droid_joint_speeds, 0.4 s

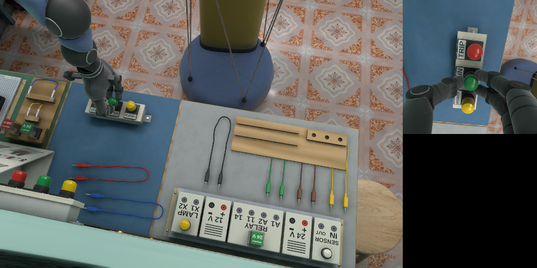R joints 125 55 -128 125 -73 11 -22, 612 -350 85, 0 -1 -100, -100 5 0, 16, tips 0 -20 176, 15 18 177, -15 19 178. Torso joints 574. Base. Camera 1008 -26 949, -34 -5 -94, -9 100 -2

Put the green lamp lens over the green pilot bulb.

[-0.05, 0.04, 0.07, 0.00, -0.04, -0.01, 1.80, 0.99, 0.000, 0.000, 0.000, 0.000, 0.000, 0.000, 0.000, 0.000, 0.000, -0.001, 0.000, 0.000, 0.000]
